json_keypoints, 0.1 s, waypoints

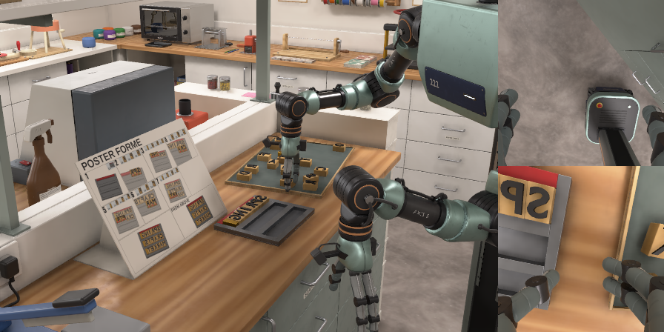R 360 -409 66, -1 0 -100, -50 -86 1, 45, tips 0 -32 146, 12 31 147, -12 31 147. L 497 281 107, 0 0 -100, 0 -100 0, 126, tips 0 75 145, 12 -74 147, -12 -74 147. Base. Camera 962 1162 760, -27 -89 -36, -96 29 0
{"right": {"points": [360.5, -409.0, 186.2, 376.4, -381.2, 66.0, 343.4, -437.7, 66.4], "thumb": [0.0, -31.7, 145.6], "index": [11.5, 30.5, 146.6], "middle": [-11.5, 31.1, 146.7]}, "left": {"points": [497.4, 281.1, 226.8, 497.1, 208.0, 106.8, 497.1, 354.1, 106.8], "thumb": [0.0, 75.1, 145.4], "index": [11.5, -74.1, 146.5], "middle": [-11.5, -74.1, 146.5]}, "base": [0.0, 0.0, 0.000]}

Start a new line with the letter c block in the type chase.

{"right": {"points": [362.0, -407.4, 186.5, 377.3, -379.1, 66.3, 344.8, -436.3, 66.7], "thumb": [0.0, -31.8, 146.0], "index": [11.5, 29.5, 146.3], "middle": [-11.5, 30.8, 146.6]}, "left": {"points": [498.3, 282.9, 225.8, 498.1, 209.8, 105.8, 498.2, 355.9, 105.8]}, "base": [-5.4, -7.0, -0.009]}
